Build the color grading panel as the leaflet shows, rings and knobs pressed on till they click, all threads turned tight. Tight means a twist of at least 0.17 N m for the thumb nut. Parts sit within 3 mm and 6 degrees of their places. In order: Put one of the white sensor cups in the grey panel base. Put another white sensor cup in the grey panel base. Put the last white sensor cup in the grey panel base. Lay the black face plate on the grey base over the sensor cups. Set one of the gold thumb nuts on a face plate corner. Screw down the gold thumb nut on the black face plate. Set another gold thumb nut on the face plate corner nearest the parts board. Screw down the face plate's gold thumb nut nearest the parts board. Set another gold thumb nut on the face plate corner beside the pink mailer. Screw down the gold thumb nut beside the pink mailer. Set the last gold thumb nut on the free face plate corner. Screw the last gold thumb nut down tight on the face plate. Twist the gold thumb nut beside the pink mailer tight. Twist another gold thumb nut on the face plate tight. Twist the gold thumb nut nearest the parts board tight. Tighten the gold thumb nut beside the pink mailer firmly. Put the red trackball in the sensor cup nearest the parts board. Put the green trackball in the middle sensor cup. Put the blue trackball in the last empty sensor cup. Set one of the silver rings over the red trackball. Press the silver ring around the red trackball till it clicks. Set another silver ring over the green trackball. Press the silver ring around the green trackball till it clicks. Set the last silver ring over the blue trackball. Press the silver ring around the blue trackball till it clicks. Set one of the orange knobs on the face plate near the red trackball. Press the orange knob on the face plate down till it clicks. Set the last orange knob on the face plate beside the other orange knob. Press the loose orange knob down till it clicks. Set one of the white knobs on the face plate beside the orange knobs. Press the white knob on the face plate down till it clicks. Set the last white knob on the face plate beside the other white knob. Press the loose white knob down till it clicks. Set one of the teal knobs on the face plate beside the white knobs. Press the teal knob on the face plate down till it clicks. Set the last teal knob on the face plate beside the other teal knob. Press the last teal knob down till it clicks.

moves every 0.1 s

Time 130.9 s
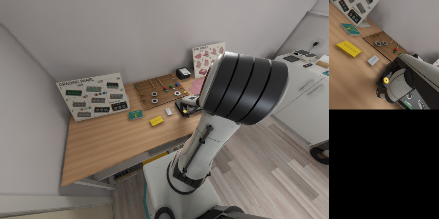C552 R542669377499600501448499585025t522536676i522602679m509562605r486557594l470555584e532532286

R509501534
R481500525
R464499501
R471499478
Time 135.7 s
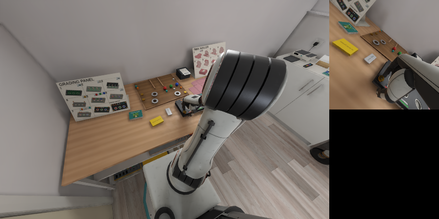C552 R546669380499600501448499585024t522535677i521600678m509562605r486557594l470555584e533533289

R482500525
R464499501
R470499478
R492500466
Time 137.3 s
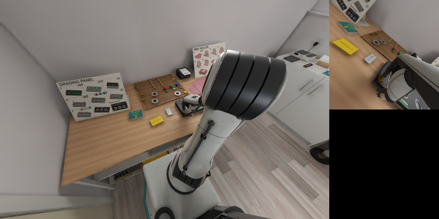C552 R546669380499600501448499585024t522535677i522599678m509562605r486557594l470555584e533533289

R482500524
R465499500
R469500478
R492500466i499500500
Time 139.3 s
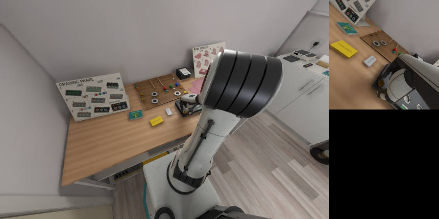C552 R541669381500600500448500585023t522536676i522598678m509562605r486557594l470555584e532533288

hold
hold
R495500487
R495500477
R512499491
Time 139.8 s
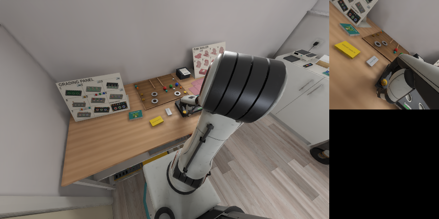C552 R539669376500600500448500585023t522536676i522598678m509562605r486557594l470555584e530532284

R528500515
R517501531
R491500531i499496500
R470499510
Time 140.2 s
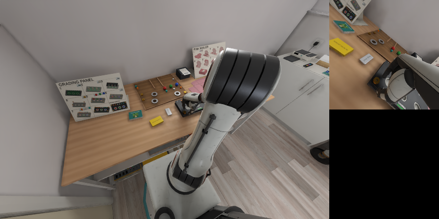C552 R544669385499600500448500585023t522536676i522597678m509562605r486557594l470555584e534534292

R464499486
R482500468
R506500467t508507500i500500499
R529499490t501502500
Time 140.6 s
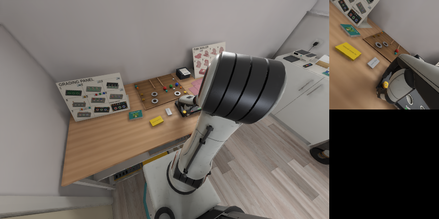C552 R538669376500600501448500585023t522535676i521597678m509562605r486557594l470555584e530532284

R535500514
R518501531t499499500i499497500
R492501531
R469500511i500499500
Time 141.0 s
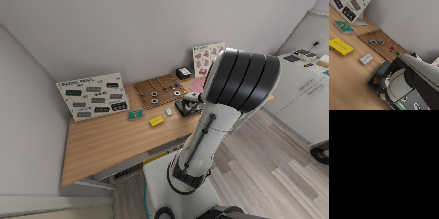C552 R544669385499600500448500585023t521535676i521597678m509562605r486557594l470555584e534534292

R464499485
R482499468
R506500467t509506500
R529500489
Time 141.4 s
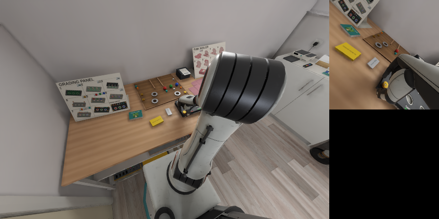C552 R538669376500600501448500585024t521535676i522598678m509562605r486557594l470555584e530532284

R535500514t501501500
R518500530t499500500
R491500531i500496500
R469500510i500498500
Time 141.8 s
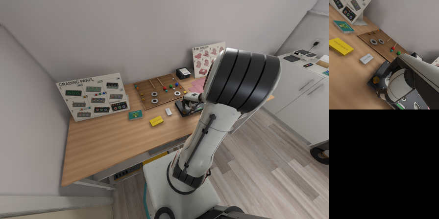C552 R544669385499600500448500585023t521535676i522598678m509562605r486557594l470555584e534534293

R464499487
R486499481
R510500488t510506500
R516500496
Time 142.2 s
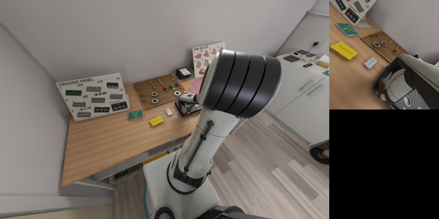C552 R539669381500600500448500585024t521535677i522597678m509562605r486557594l470555584e531533288

Rt501501500
Rt499500500
hold
R500499500
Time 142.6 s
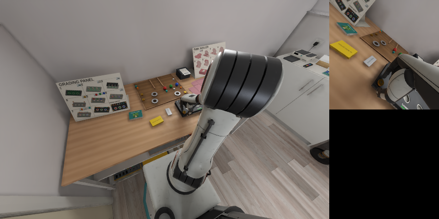C552 R541669381500600500448500585023t522535677i522597678m509562605r486557594l470555584e532533288

R499494500
R496487501
R487479506
R476475511
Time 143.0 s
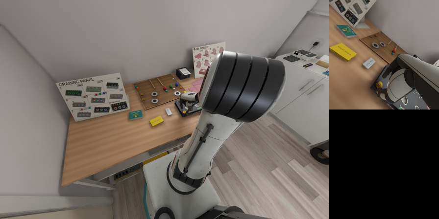C552 R538664382500600500448500585023t521535677i522597678m509562605r486557594l470555584e530532285

R465478517500499501500
R457485520500498501500
R453493522
R452496523501499500500
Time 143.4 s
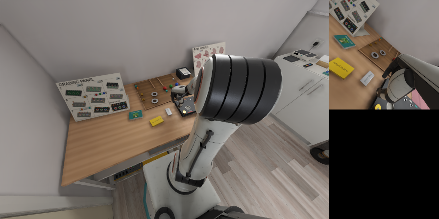C552 R521657390500600500447500585023t521535677i522597678m509562605r486557594l470555584e527532284

R452499523
R452499523501499501500
R452500522
R452499522502499501500
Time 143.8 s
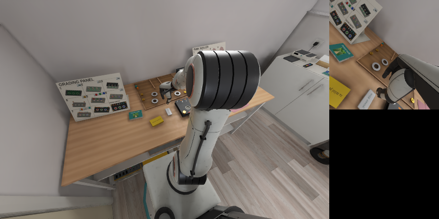C552 R500657400500600499446500584023t521535677i522597678m509562605r486557594l470555584e524533292

R452499523502498501500
R453499523
R452500523
R451501523501499501500
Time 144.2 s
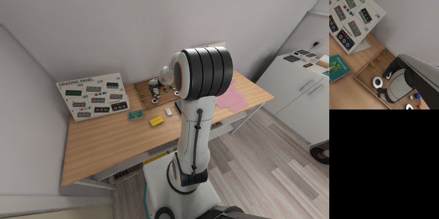C552 R479657411500600500444500583023t521535677i522597678m509562605r486557594l470555584e519536301

R452504523
R454507522501499501500
R460514519502499501500
R468520515502499501500
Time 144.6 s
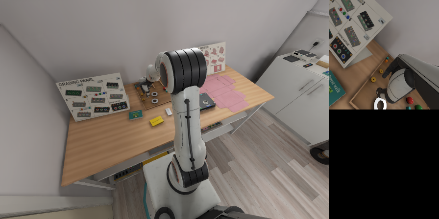C552 R459660420500600500442500582023t521535677i522597678m509562605r486557594l470555584e511542313

R482520508
R493515503
R500507500
R501502499
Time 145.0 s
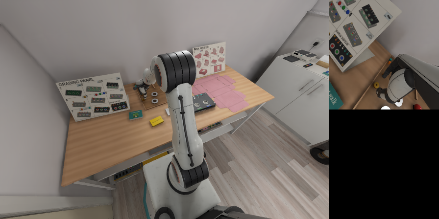C552 R454667422500600501442499581023t521535677i522597678m509562605r486557594l470555584e508545318

hold
hold
hold
hold
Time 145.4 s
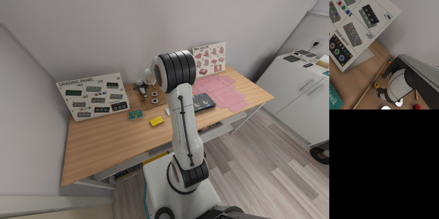C552 R454667422499600501442498581023t521535677i522597678m509562605r486557594l470555584e508545318

R502499500
hold
hold
hold
R500499499500499500500
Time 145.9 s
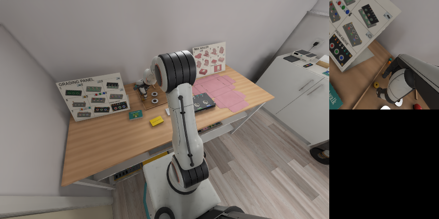C552 R455667423499600501442498582023t521535677i522597678m509562605r486557594l470555584e508545318

hold
hold
hold
hold
R500504498t500504500i500497500
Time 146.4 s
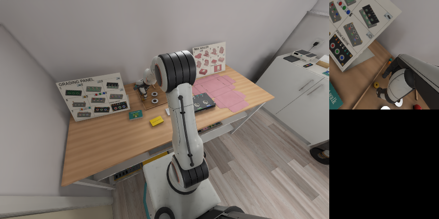C552 R454667423499600501441498581023t521536677i522597678m509562605r486557594l470555584e508545318

R498509497m500500499r500500499l500500499
R498514497t500501500i500499500m500500501r499500500l500500501
R498516498500501501500t500501500i500498500m500500501r499500500l501500500
R499515498t500504499i500495499m500500497r500500497l500501498
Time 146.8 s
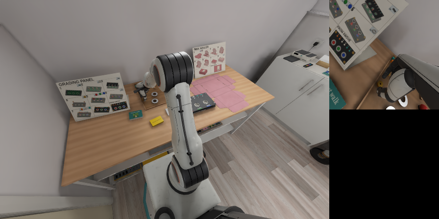C552 R453674422499600501442499581018t522539677i522595678m509562605r485557593l470556584e507547320

R500511499t500501500i500499500m499500500r501500500l501500500
R500505499t500504499i500496499m500500498r500500498l500500499
Rt499498500i499501500m500500502r500500502l500499501
Rl500500501
Rt500503501i500497501
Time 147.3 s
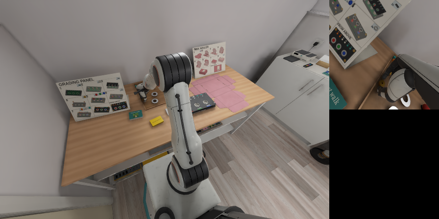C552 R453676422499600501442498582016t521540676i522593678m509562605r486557593l469555584e506548321

R501499499t500510501i500491501
Rt500511500i501488500
Rt500504499i500495499r500500499
Rt501505498i501494498m500500496r500500496l501501497
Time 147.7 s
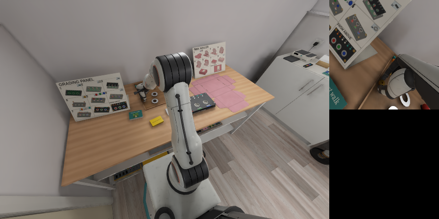C552 R453676422499600501442498582008t521545677i522587679m509562605r486557594l470556585e506548321

Ri501495498l501501496
Rm500500495r500500496
Rm500500495r500500496l500500497
Rt500505499r500500496l500501497
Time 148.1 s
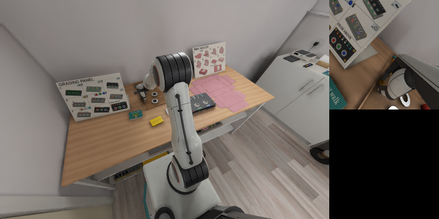C552 R453676421499600501442498582008t522545677i522587678m509562599r486557588l470557580e506548321

Rm500500496r500501496l500501497
hold
hold
Rm500500498r499502499l501500499
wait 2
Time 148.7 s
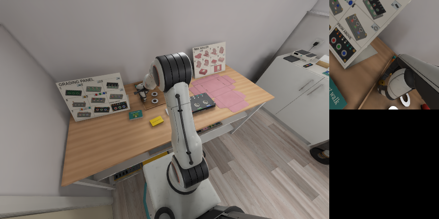C552 R453676421499600501442498582008t521545677i522587678m509562594r486559584l470558576e506548321

hold
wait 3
R501494499
R503486499
R508474499
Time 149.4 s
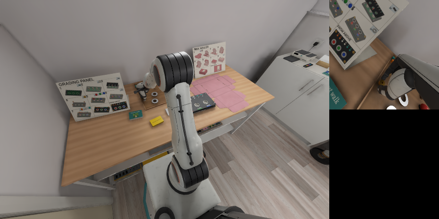C552 R454673421499600501442498581008t521545677i522587678m509562594r486559584l470558576e507547320

R514466498500499500500
R527464497500497500500
R538470495500496500500
R545479494499496500500
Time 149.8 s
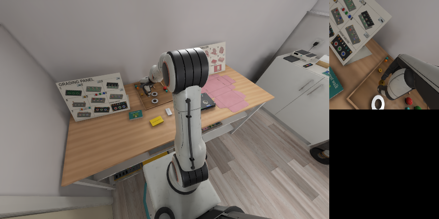C552 R466659420498600502439497579008t521545677i522587678m509562594r486559584l470558576e513541312

R549487493499496500500
R552494493499496500500
R553498493499497500500
R553499493499497500500
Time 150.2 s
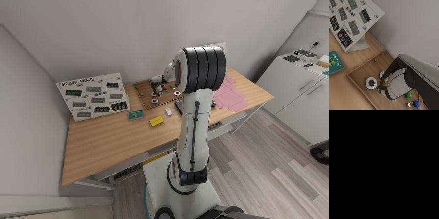C552 R488657417498600502435497576008t521545677i522587678m509562594r486559584l470558576e521539308

R552499492499496500500
R552500493500496500500
R553501493500496499500
R552502492499496499500
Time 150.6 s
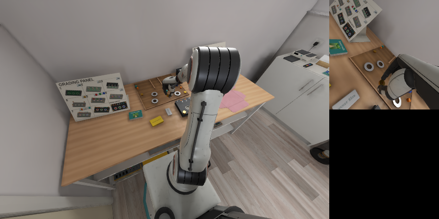C552 R508657415498600502431497572008t521545677i522587678m509562594r486559584l470558576e528538306

R551504492499496499500
R546508494499496500500t501506499
R539512495499496500500
R525512497
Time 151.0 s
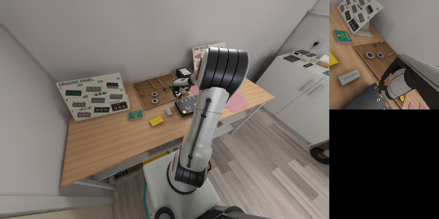C552 R529661412497600501426497568008t522545677i522587678m509562594r486559584l470558576e535540309

R511510497500498499500
R503506498
R501503499
hold
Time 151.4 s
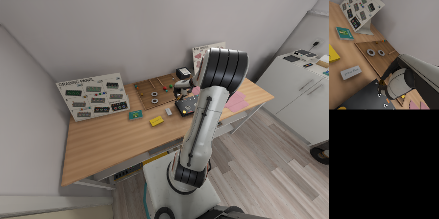C552 R531664411498600501426498567008t522545677i522587678m509562594r486559584l470558576e536541311

hold
hold
hold
hold
R499499499
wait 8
R499499498
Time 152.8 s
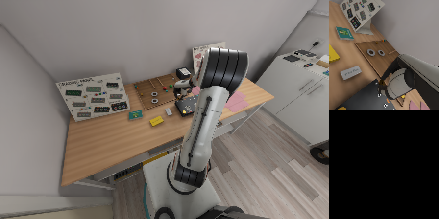C552 R530664411498600501426498567008t522545677i522587678m509562594r486559584l470558576e536541311

R498500496
R497501495
R497502495
R497501495
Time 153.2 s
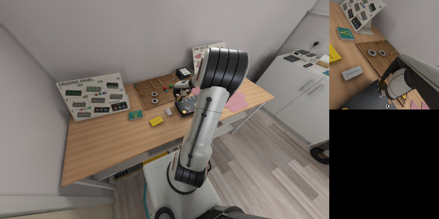C552 R529664410498600501426498567008t522545677i522587678m509562594r486559584l470558576e536541311

R497501495
R498501496
R499501498
R500501501
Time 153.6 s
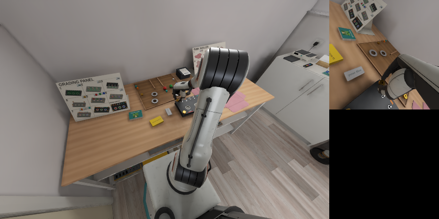C552 R528665409498600501426498567008t522545677i522587678m509562594r486559584l470558576e535540310

R500502501
R500502501
R500503499
R500503499
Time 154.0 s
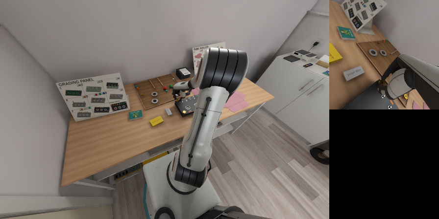C552 R528666409498600501425498567008t522545677i522587678m509562594r486559584l470558576e536541311

R500504499
R500503499
hold
hold
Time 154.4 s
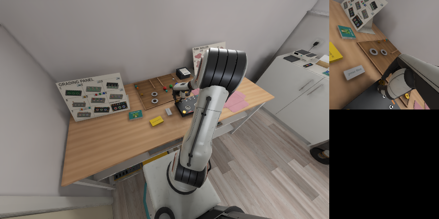C552 R528668409498600501426498567008t522545677i522588679m509562594r486559584l469558576e536541312

hold
Rt501503499i500497499
Rt500501500i500499500l500501500
Rt500499500i500501500l500500501
Rt500498500i500501500l500499500
Rt500498500i500502500l501499500
Rt500497500i499503500
Rt500493500i499507500m500500503r500499503l501500502
Rt500492500i499508500r500500504l500500504
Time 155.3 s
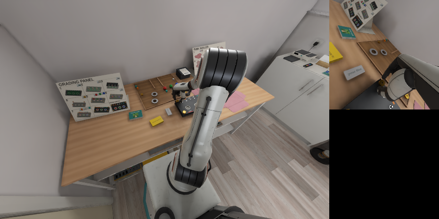C552 R528668409498600501426498567018t521539677i522594679m509562596r486559586l469557578e536541312

Ri500506499m500500503r500501505l500500504
Ri500502499m500500503r500500503
Rm500500503r500500503l501500502
Rm500500503l501500502
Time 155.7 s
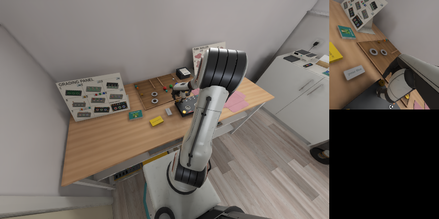C552 R528668409498600501426498567024t521535677i522598678m509562600r486559591l469557582e536541312

R500500500499500499500m500500503r500499502
R500501500m500500503l500499501
R499501494499500498500m499500503r500499501l500499501
R499500480m499500503r500499502
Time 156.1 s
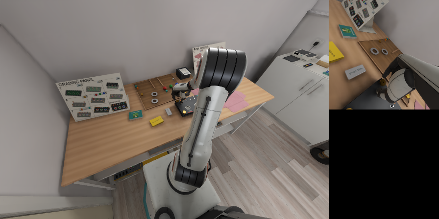C552 R528669407500600500425500567024t521535677i522598678m509562603r486558592l469556584e535541312

R505499483m500500503l501499501
R520499507r500499501
R518500528
R499501534
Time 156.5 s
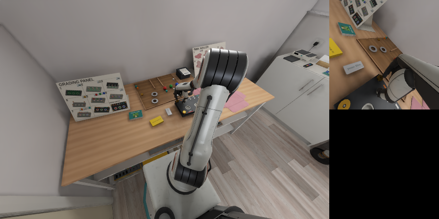C552 R533669412500600500425500567024t521535677i522599678m509562606r486557594l470555584e537542313

R475500517i500497500
R465499491t498504499
R477499471
R503498466t504507499
